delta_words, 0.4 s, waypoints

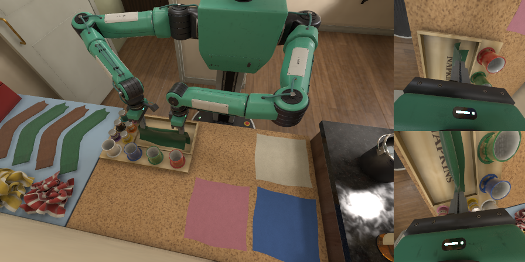R -273 712 479, -4 99 -14, -21 -14 -97, 2. L -90 710 442, -3 99 -14, -21 -14 -97, 2. Base. Camera 817, -2 85 53, 100 3 0

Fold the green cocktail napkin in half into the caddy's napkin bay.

R left 6 up 14 near 38 tipaway 7 cw 1 tipright 2 close 2 L left 8 up 14 near 42 tipaway 7 cw 1 tipright 1 B500500500
